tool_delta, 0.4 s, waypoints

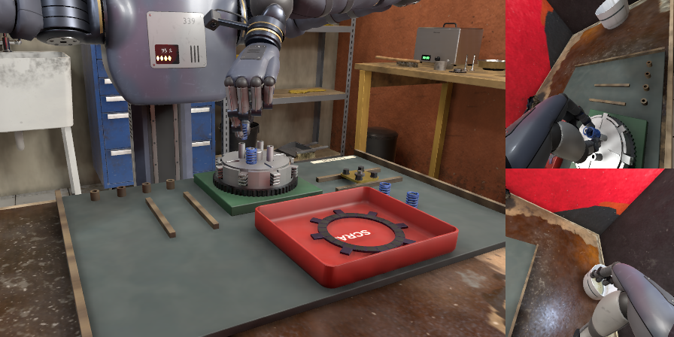R -342 -29 506, 0 100 0, 1 0 -100, 96, tips 15 -12 123, 21 106 124, 4 106 125, -13 107 122, -28 104 102. L -14 155 676, 1 100 -1, 31 1 95, 6, tips 15 -32 124, 16 -60 125, 6 -45 63, -10 -43 56, -22 -42 51. Camera 268, 1 31 95, 100 -2 0

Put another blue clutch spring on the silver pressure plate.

R500500500 L500501506501500501494t501492498i501507498m500500500r500500500l501501500
